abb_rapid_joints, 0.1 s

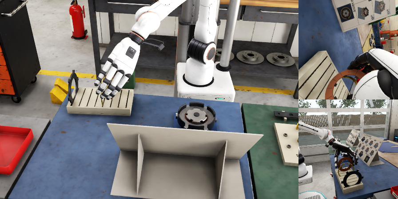R joints 42 -7 113 -10 31 -61, 469 -412 112, -8 -60 -79, 100 -4 -7, 127, tips 21 -2 178, 31 139 177, 6 154 175, -19 154 168, -42 145 147. Torso joints 349. Base. Camera 1537 -221 850, -79 -3 -61, -4 100 1
MoveAbsJ [42.2,-7.3,112.8,-9.8,31.3,-60.7], vmax, fine, tool0;
g_MoveTo 126.8;
Set_thumb [21.4,-1.8,177.6];
Set_index [30.5,138.8,177.3];
Set_middle [5.6,153.8,175.1];
Set_ring [-18.8,153.5,168.3];
Set_little [-41.8,145.2,146.8];
Set_torso [348.7];
Set_base [0.0,0.0,0.0];

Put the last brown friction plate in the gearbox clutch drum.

MoveAbsJ [40.3,-8.1,106.1,-12.9,41.6,-61.2], vmax, fine, tool0;
g_MoveTo 111.9;
Set_thumb [21.3,12.6,179.6];
Set_index [29.0,124.0,178.9];
Set_middle [5.7,153.9,175.1];
Set_ring [-18.8,153.7,168.3];
Set_little [-41.8,145.4,146.7];
